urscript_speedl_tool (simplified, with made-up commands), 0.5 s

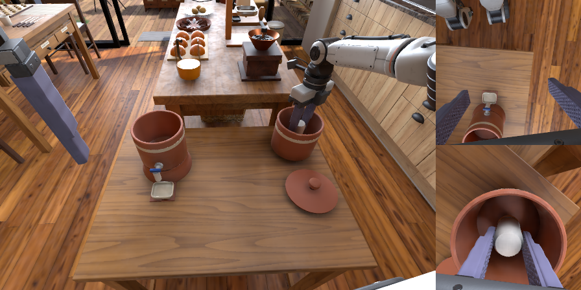R 273 489 539, 0 100 0, 85 0 52, 43. L -239 198 156, 0 100 0, -97 0 -26, 128. Base. Head -15 47. Camera 590, 0 73 68, 100 0 0

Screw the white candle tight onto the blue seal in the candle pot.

right: speedl(in_tool([0.000, 0.000, 0.000, 0.00, 0.00, 0.00]), a=5)
right: rq_move(150)
left: speedl(in_tool([0.000, 0.000, 0.000, 0.00, 0.00, 0.00]), a=5)
left: rq_move(0)
set_base([0.000, 0.000, 0.000])
set_head([0.00, 0.00])
